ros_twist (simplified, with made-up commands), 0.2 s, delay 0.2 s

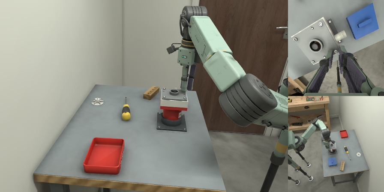R 563 -164 142, 0 0 -100, -61 -79 0, 15. Base. Camera 804 616 473, -10 -90 -43, -99 9 4

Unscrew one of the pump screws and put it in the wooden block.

twist: {linear: {x: 0.013, y: 0.003, z: 0.008}, angular: {x: 0.00, y: 0.02, z: -2.23}}
gripper: {position: 0.015}
cmd_vel: {linear: {x: 0.000, y: 0.000}, angular: {z: 0.00}}
